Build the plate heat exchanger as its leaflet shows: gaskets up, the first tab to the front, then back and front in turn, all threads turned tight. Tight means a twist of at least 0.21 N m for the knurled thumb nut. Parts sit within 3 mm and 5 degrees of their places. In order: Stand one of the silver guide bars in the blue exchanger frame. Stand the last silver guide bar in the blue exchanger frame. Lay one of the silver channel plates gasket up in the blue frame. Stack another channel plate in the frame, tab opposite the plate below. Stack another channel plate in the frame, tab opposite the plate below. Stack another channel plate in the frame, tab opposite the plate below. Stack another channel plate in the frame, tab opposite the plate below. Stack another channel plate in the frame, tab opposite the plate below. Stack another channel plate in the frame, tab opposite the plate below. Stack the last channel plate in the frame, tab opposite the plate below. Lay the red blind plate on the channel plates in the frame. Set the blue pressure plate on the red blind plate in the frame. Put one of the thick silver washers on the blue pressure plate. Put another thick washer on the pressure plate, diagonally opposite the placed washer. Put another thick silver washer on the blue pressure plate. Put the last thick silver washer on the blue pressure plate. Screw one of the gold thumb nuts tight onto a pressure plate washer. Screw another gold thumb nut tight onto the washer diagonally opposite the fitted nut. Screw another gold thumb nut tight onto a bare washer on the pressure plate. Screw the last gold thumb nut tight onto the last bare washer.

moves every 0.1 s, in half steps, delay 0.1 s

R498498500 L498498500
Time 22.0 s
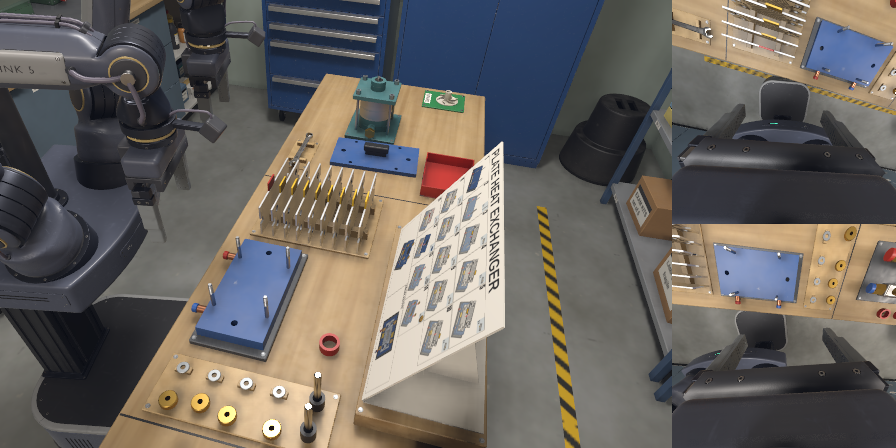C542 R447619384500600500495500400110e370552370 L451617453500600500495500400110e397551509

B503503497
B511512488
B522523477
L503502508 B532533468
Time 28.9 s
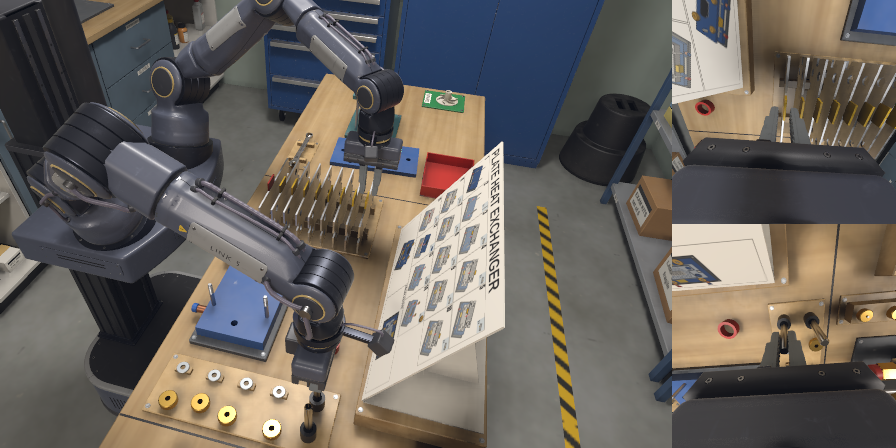C542 R503666345500600500477500403011e433580372 L527658451500600500403500524016e476577507

R486414537e473464516
R475440564
R465472587
R459488608
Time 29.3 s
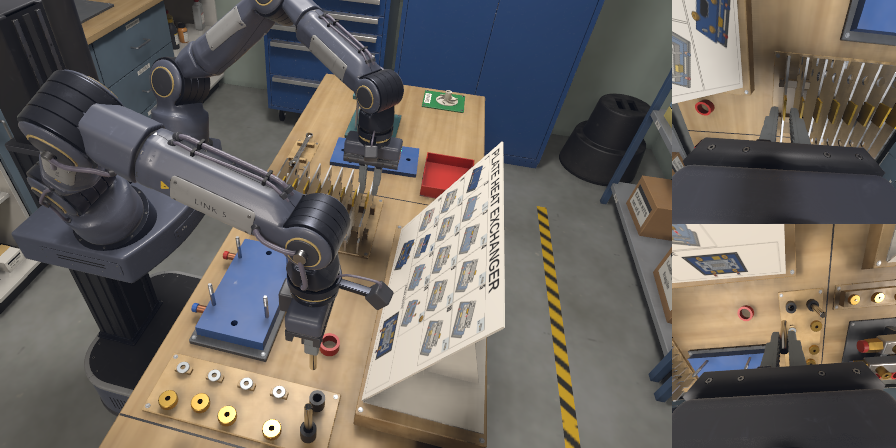C542 R500650354500600500477500403011e426570377 L527658451500600500403500524016e476577507

R455496617
R455498616
R455498616
R454498614
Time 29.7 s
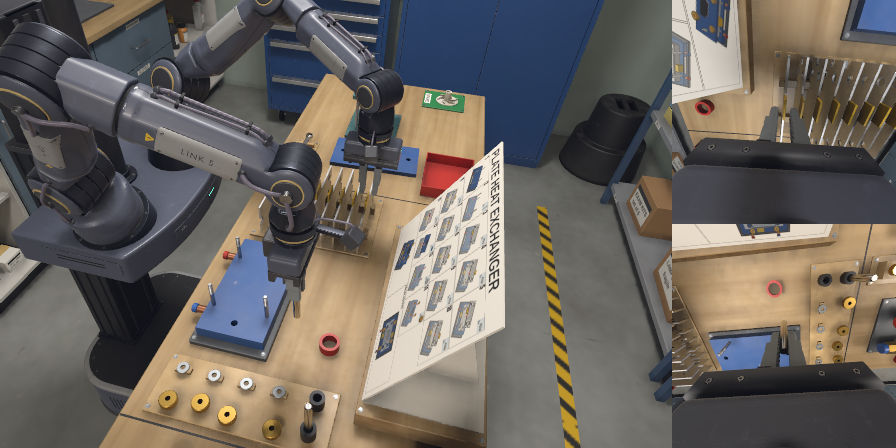C542 R492650378500600500477500403011e417561384 L527658451500600500403500524016e476577507

R455498616
R455498616
R455498616
R456500611
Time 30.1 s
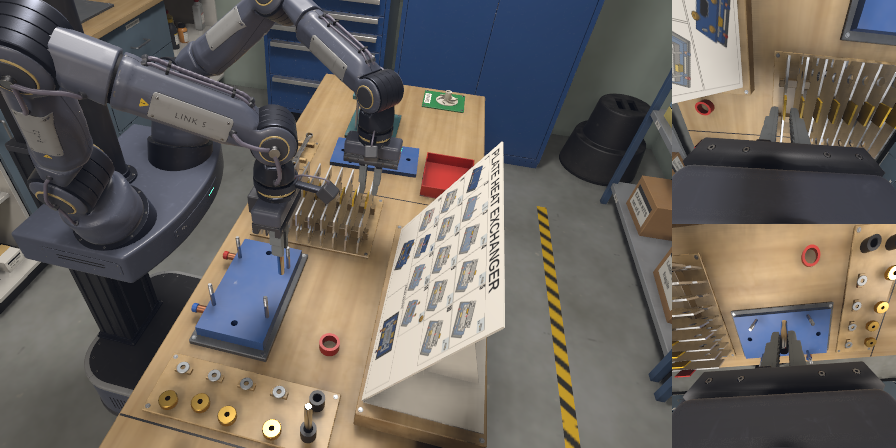C542 R483650403500600500477500403011e412557390 L527658451500600500403500524016e476577507

R462508599
R468520582
R477542555
R488558529
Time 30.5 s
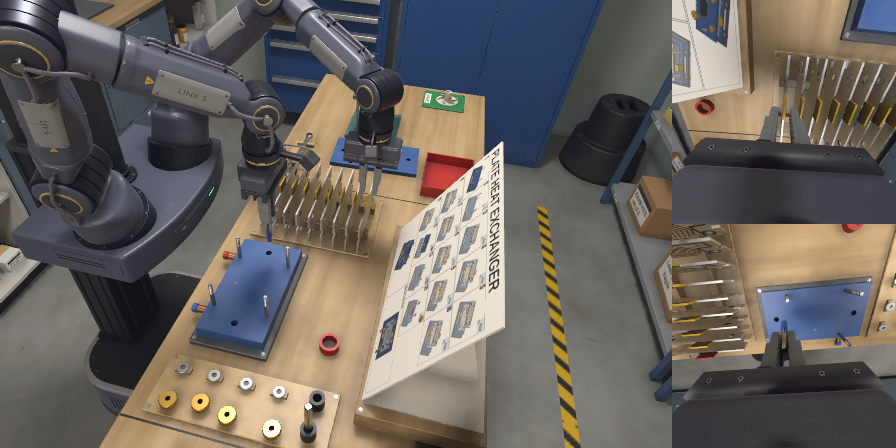C542 R476652421500600500477500403011e413556393 L527658451500600500403500524016e476577507

R495554510
R497538503
R498516501
hold
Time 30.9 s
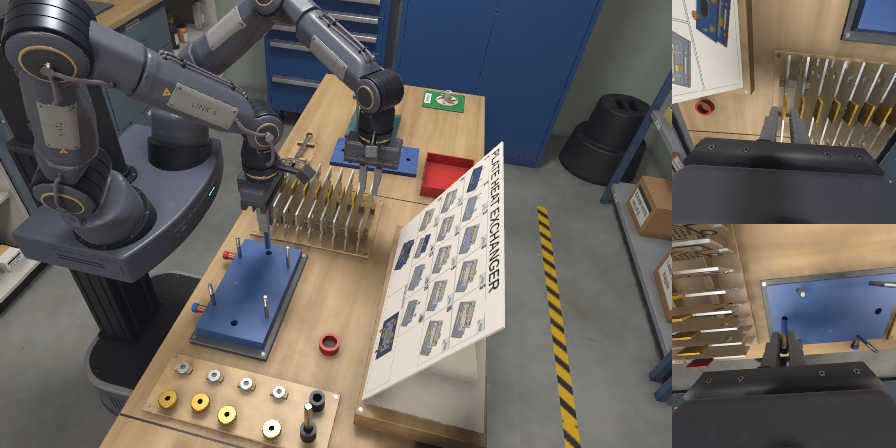C542 R475663425500600500477500403011e419558394 L527659451500600500403500524016e476577507

hold
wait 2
R498500501
R500502500
R499506498
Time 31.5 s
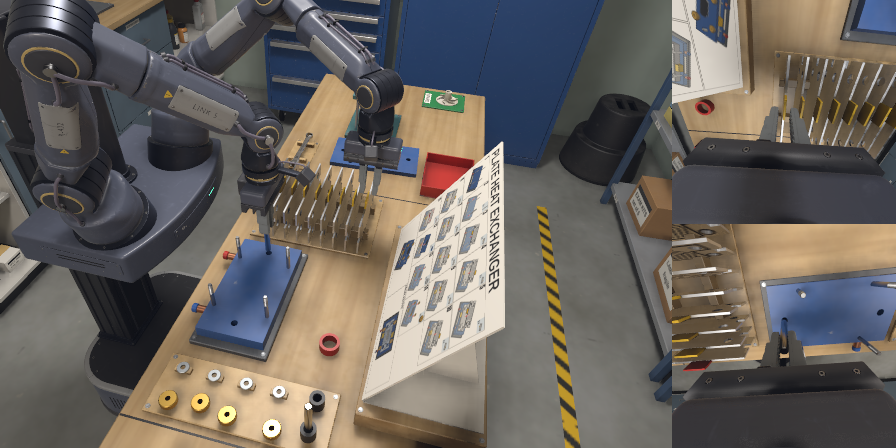C542 R475664425500600500477500403011e420558394 L527658451500600500403500524016e476577507

R499508498
R498510501
R496510501
R496510501
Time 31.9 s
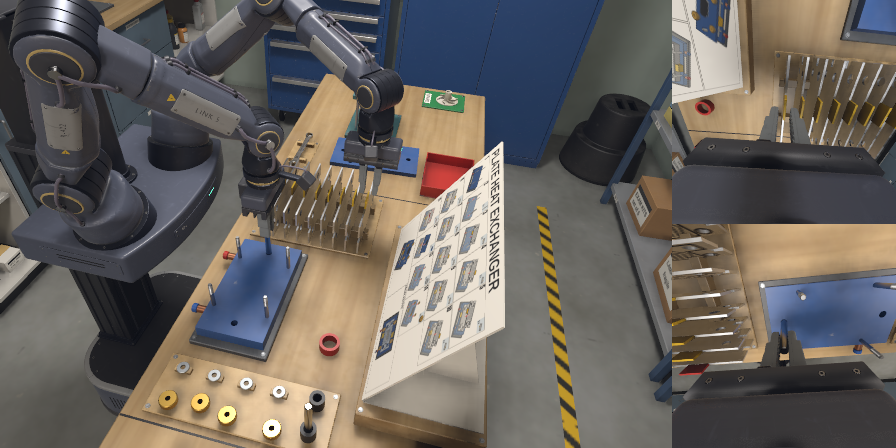C542 R475666424500600500477500403011e421558394 L527658451500600500403500524016e476577507

R498510501
R498510501
R498510501
R498510501
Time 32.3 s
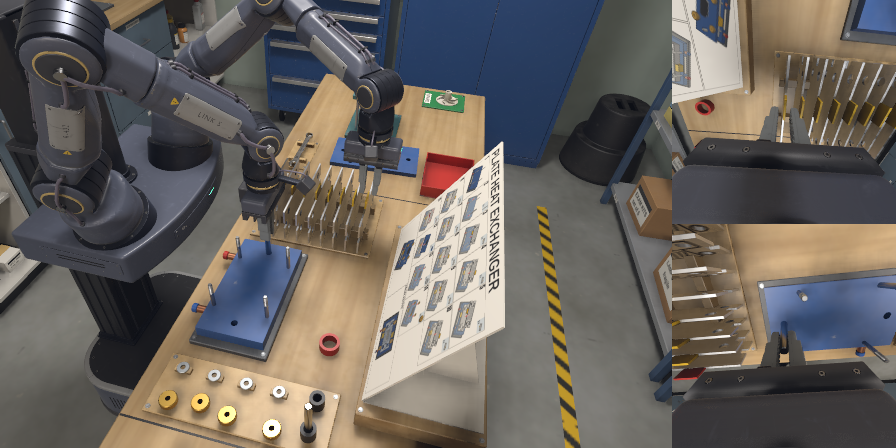C542 R475668424500600500477500403011e423559395 L527658451500600500403500524016e476577507

R498510501
R498510501e513508494
R498508501
R498508501
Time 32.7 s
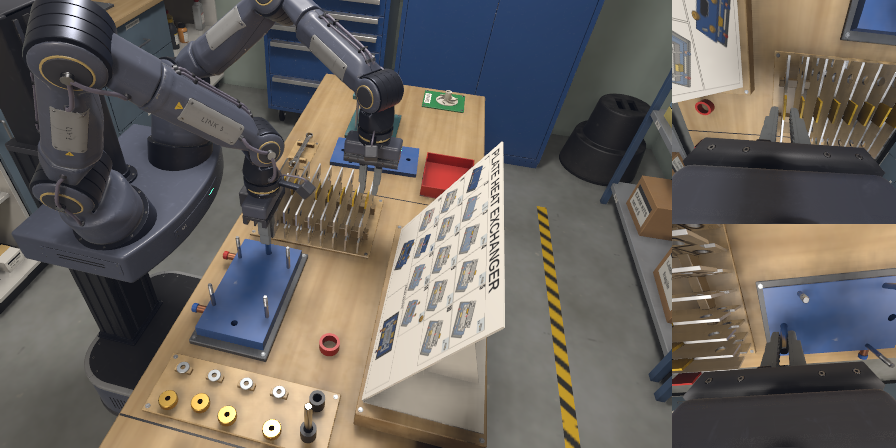C542 R475671424500600500477500403011e424560394 L527658451500600500403500524016e476577507

hold
hold
R498498501
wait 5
R499498502500500500519
hold
hold
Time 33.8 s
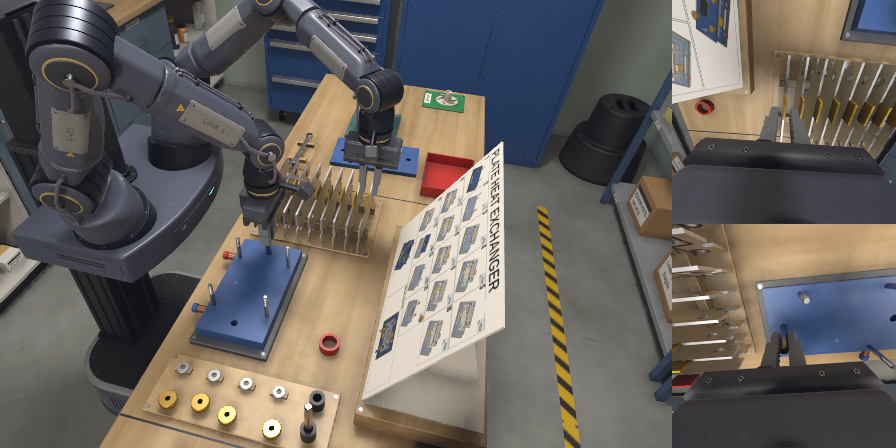C542 R475671424500600500477500403011e425560394 L527658451500600500403500524016e477577507

hold
hold
hold
R498490501
R498472501
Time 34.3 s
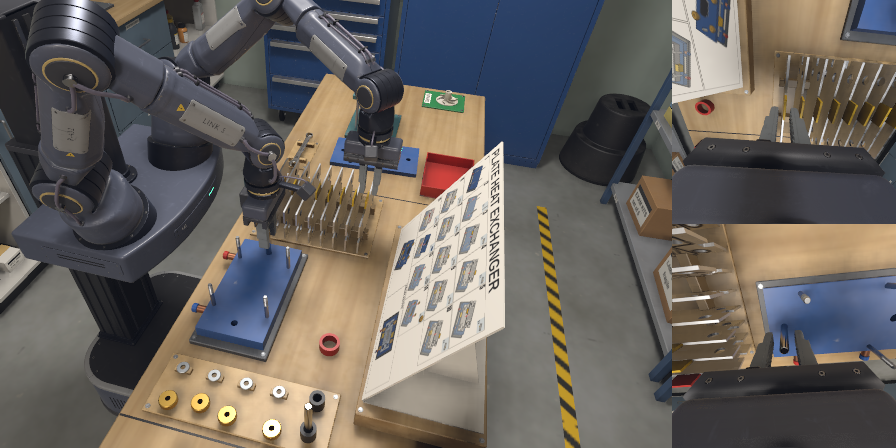C542 R475671425500600500477500403030e425560394 L527658451500600500403500524016e477577507

R500456494
R503444482
R510452457
R520470427
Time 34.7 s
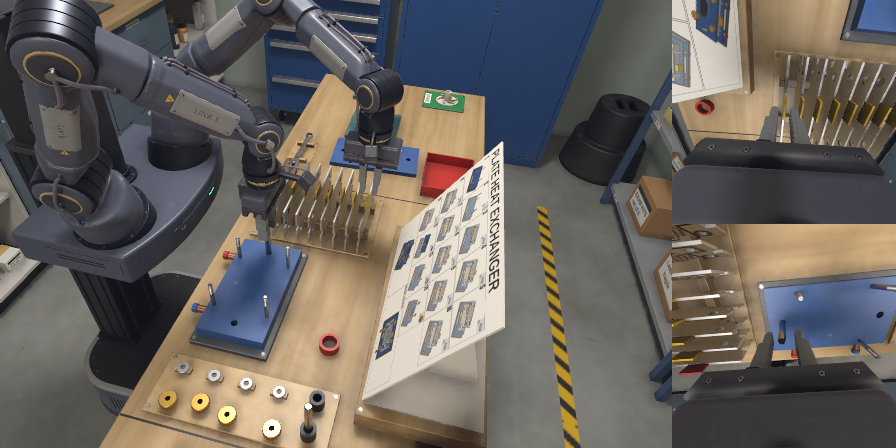C542 R475663423500600500477500403030e419558393 L527658451500600500403500524016e477577507

R531488399
R533496386
R535498377
R535498377498500501500
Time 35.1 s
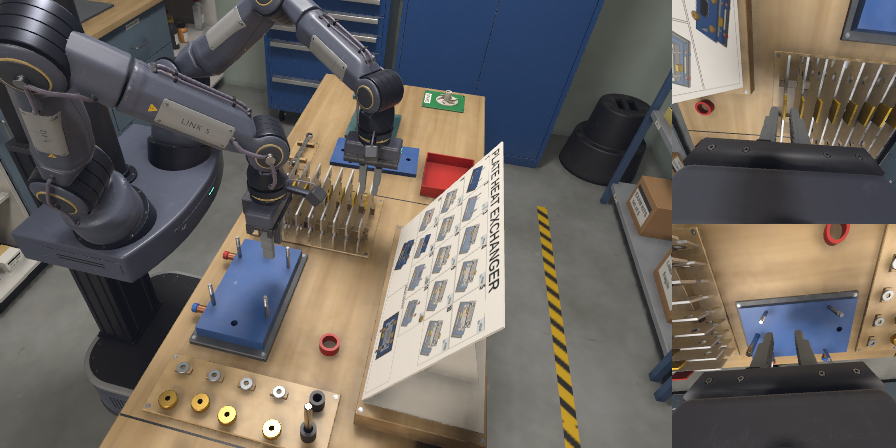C542 R481659403500600501477501403030e416559388 L527658451500600500403500524016e477577507

R535500379
R535500379
R534500382
R535498379
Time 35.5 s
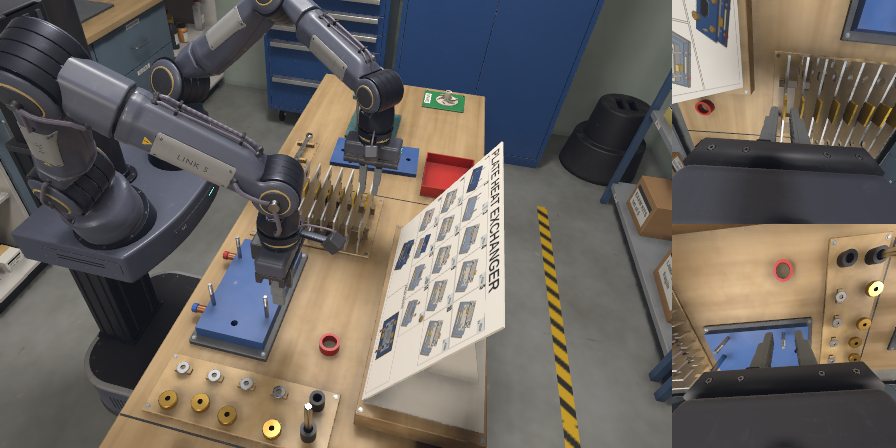C542 R488659377499600500477500403030e419564381 L527658451500600500403500524016e476577507

R535498377
R535498379
R534498383
R530500397
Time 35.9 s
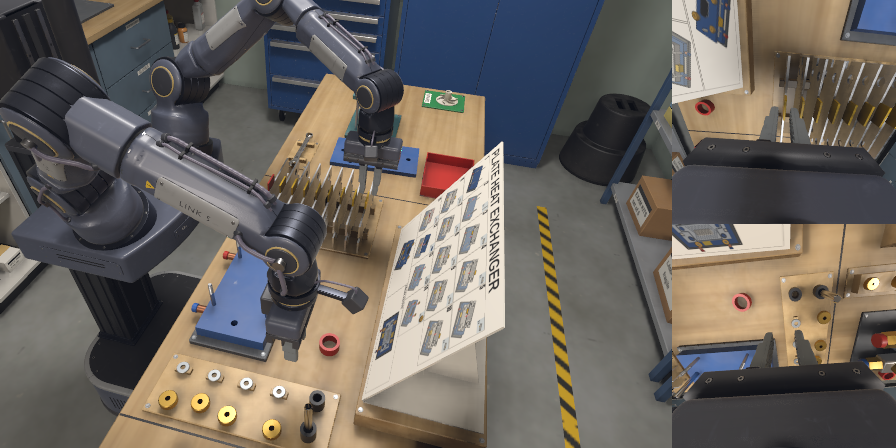C542 R495659350499600500477500403030e426573374 L527658451500600500403500524016e476577507

R521500423
R514502456
R507500481
R501500496
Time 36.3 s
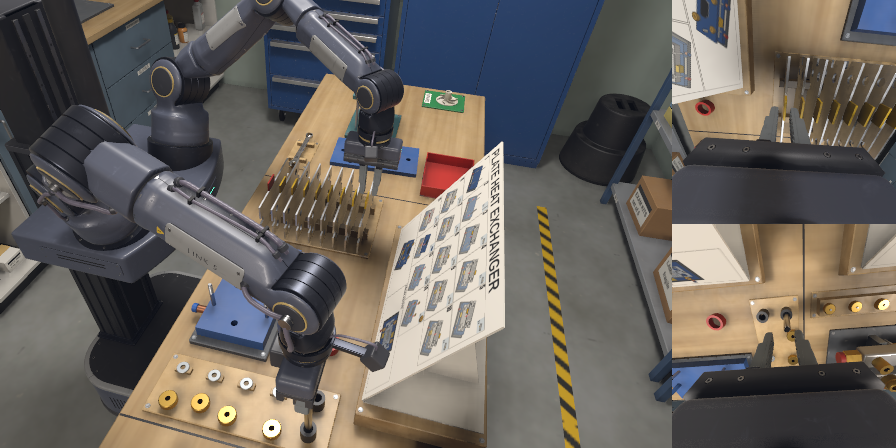C542 R500660333499600500477500403030e433582368 L527658451500600500403500524016e476577507

R498500501
hold
R499498502
hold
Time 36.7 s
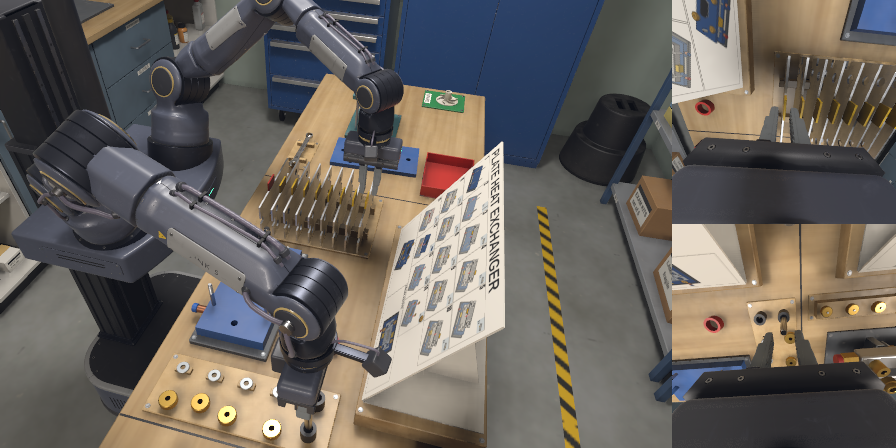C542 R500660332500600500477500403030e433583368 L527658451500600500403500524016e476577507

hold
R499504502 L497506503
R499514502 L495514504
R499528502e501514489 L497526503
R499536502 L499534502
R499538502 L499532502
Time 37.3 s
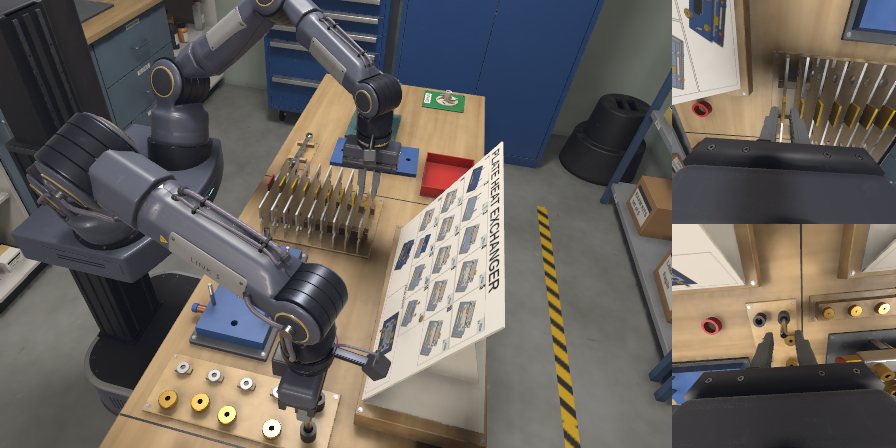C542 R501665332500600500477500403030e433585366 L527663451500600500403500524016e478578507

R499536502501500498500 L499524502
R499524502 L499512502
R499514502
hold
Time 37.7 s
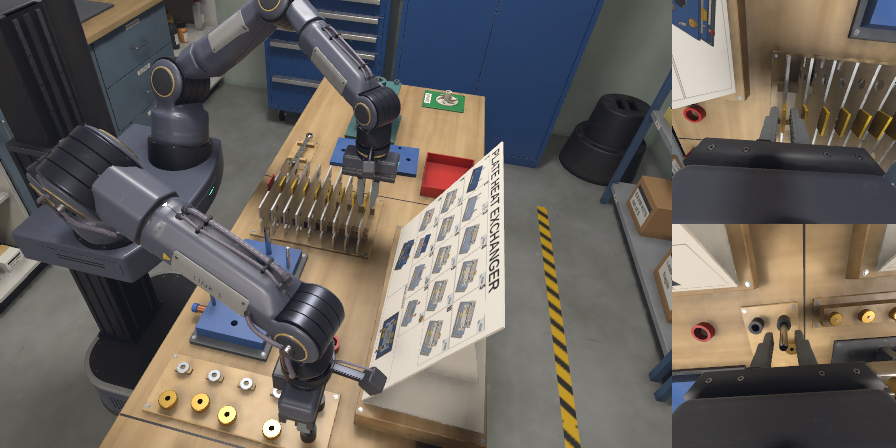C542 R501672332501600500477501403030e434587365 L527667451500600500403500524016e478580506

R499500502498500501470 L499498502498500501484
hold
R499496502500500500500
hold
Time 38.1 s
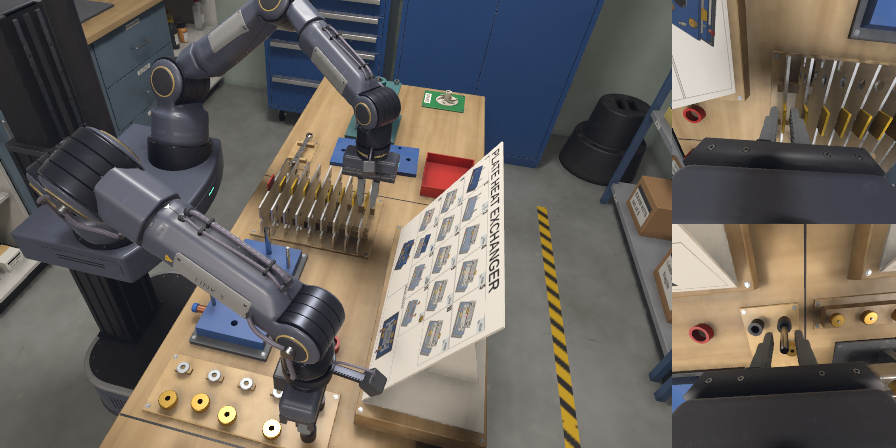C542 R501672332500600500477500403030e434587365 L527667451500600500403500524016e479580507

hold
hold
R499494502 L499494502
R499474502 L497474503
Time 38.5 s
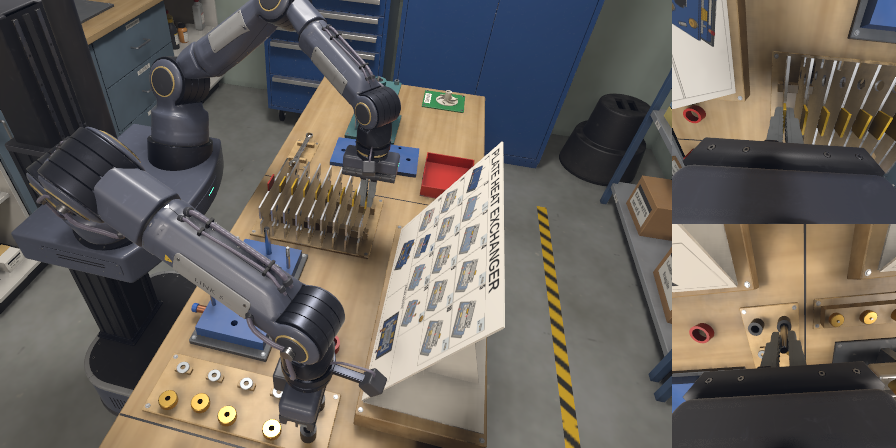C542 R501672332500600500477500403011e434587365 L527667451500600500403500524003e479580507

R497448503 L499448502
R493418506 L499414502
R489400514 L496390501500498500500
R475412535 L492392500501496504500
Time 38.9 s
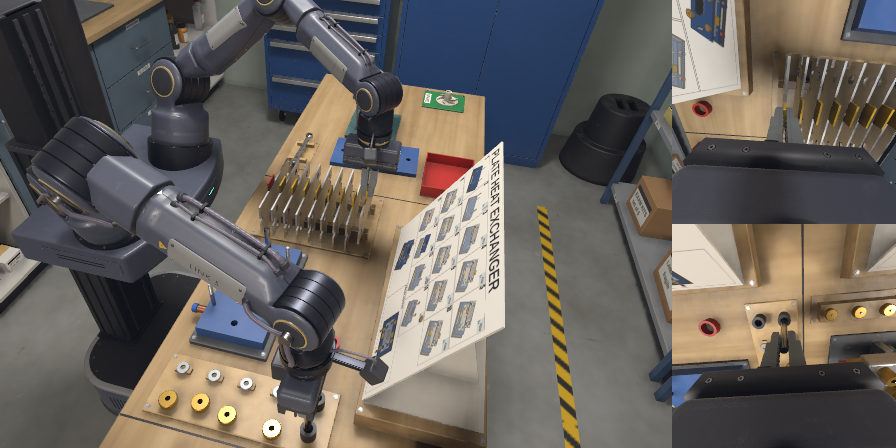C542 R500663332500600500477500403011e432583367 L527657451500600500403500524003e476576508

R454442557 L487416500503490510500
R439474576 L475452499502478522500
R429490592 L462480497504466534500
R423496598 L452498493502460541500
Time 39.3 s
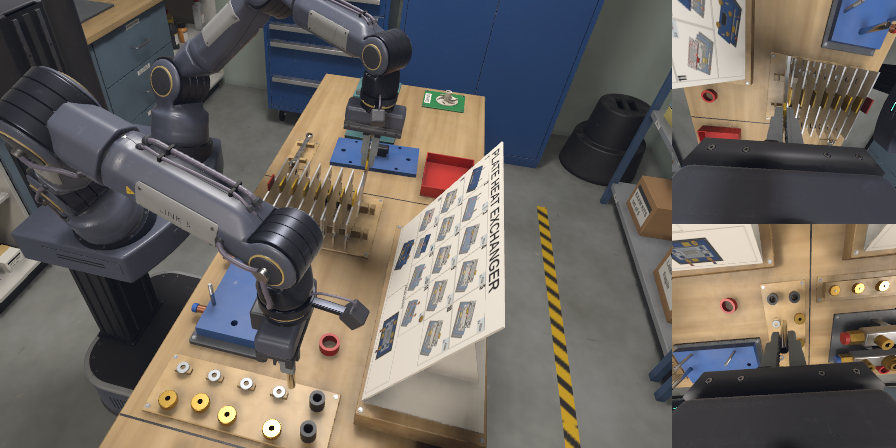C542 R492650343501600500477500403011e422570373 L524639451491600501401491515003e474574506

R420498597 L449502490498456544500
R421498599 L447500489495456545500
R424500595 L448500486490456543500
R432508587 L449498484487456541500
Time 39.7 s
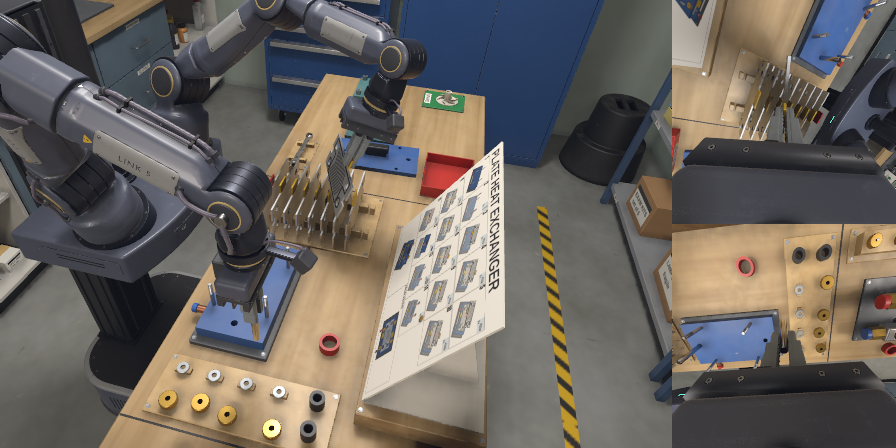C542 R476650364501600500477500403011e406559381 L514639449461592493409461485003e478579505

R443522569 L451498483483456542500
R463544544 L453498483481456541500
R482560524 L455498482476456540500
R494552508 L456496480473456535500
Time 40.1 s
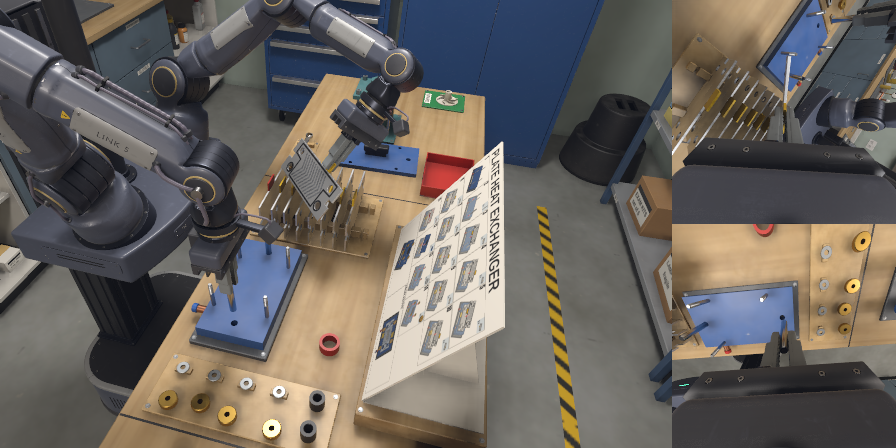C542 R465657379500600500477500403011e400556385 L502639444440572464438430463003e480580518

R497534503 L456496480470454534500
R496514501 L459494483468456532500
L461494482465456529500
L463494482464456525500
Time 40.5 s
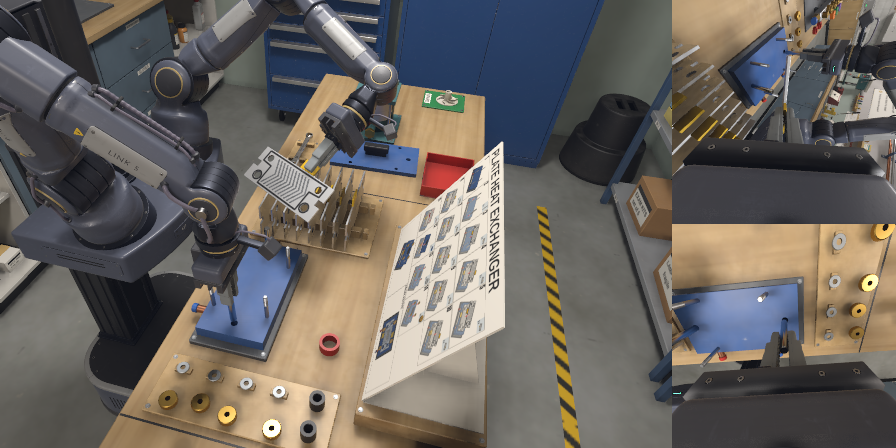C542 R464663380500600500477500403011e402557384 L494639440441548435467412464003e478579529

L464494484461456522500
L467494487460456518500
L470496490461458516500
L477496492470468511500
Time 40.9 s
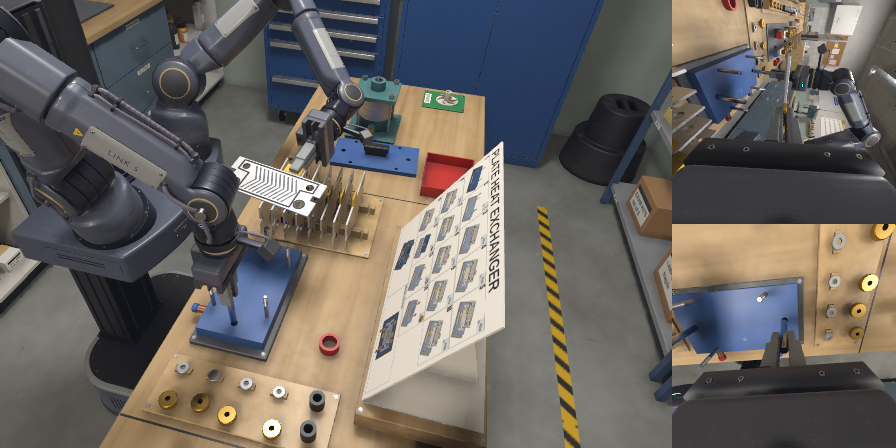C542 R464663379500600500477500403011e402557384 L486638436464514408495401487003e477585548

L484498496481480506500
L491498498490492501500
hold
hold
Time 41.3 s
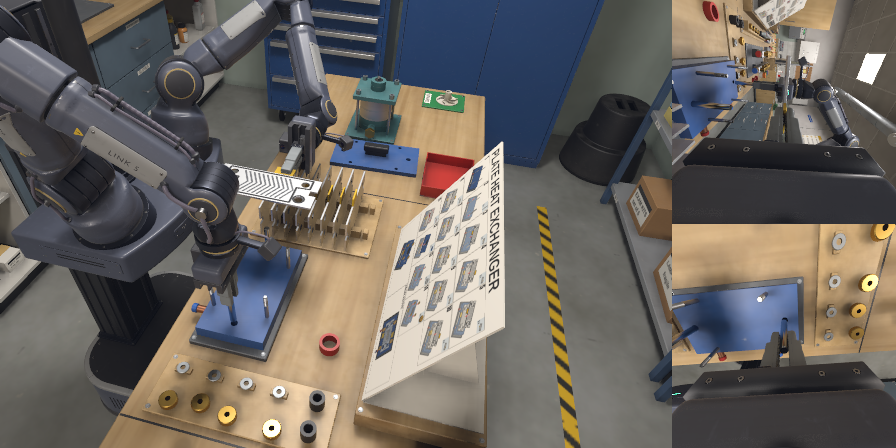C542 R464663379500600500477500403011e402557384 L484637436476501403500400499003e479590553

hold
hold
L498498499
R499500498
L498498499498500501500
